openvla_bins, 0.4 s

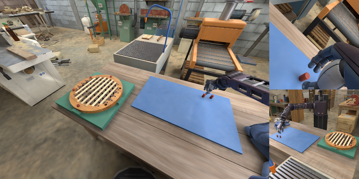R 477 10 628, 0 71 71, 39 -65 65, 26, tips 13 20 104, 20 58 106, 5 58 105, -8 33 55, -18 33 50. Base. Camera 537, 0 -71 -70

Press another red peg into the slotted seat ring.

174 134 134 127 135 135 83 128 128 128 128 128 128 128 128 128 128 128 128 128 128 128 128 128 128
